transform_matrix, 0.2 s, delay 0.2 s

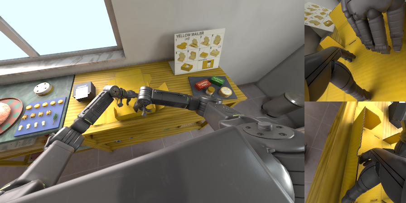R 410 -49 46, -8 -35 -93, 50 79 -34, 81, tips 7 -11 102, 18 89 104, 3 89 105, -11 90 102, -24 88 86. L 523 -6 13, 2 -2 -100, -24 97 -2, 81, tips 13 8 103, 20 -89 104, 4 -89 105, -8 -33 55, -18 -33 50. Base. Head -17 58. Camera 113 -20 632, 51 -15 -85, -29 -96 0
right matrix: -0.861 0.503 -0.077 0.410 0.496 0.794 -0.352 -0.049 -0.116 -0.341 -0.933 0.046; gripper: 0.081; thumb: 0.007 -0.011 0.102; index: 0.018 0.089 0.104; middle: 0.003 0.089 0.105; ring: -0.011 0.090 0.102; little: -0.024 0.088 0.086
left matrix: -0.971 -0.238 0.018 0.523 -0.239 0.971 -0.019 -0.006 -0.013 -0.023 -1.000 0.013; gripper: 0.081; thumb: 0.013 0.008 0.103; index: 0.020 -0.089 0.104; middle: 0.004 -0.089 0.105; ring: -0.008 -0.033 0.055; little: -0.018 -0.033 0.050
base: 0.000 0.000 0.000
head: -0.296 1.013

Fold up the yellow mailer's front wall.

right matrix: -0.851 0.468 -0.236 0.421 0.524 0.762 -0.380 -0.054 0.001 -0.448 -0.894 0.023; gripper: 0.074; thumb: 0.009 0.002 0.106; index: 0.018 0.089 0.105
left matrix: -0.973 -0.231 -0.007 0.519 -0.231 0.973 0.017 -0.003 0.003 0.018 -1.000 -0.001; gripper: 0.069; thumb: 0.015 0.006 0.103; index: 0.020 -0.090 0.104; middle: 0.007 -0.075 0.108; ring: -0.008 -0.033 0.054; little: -0.018 -0.033 0.049
head: -0.298 1.011
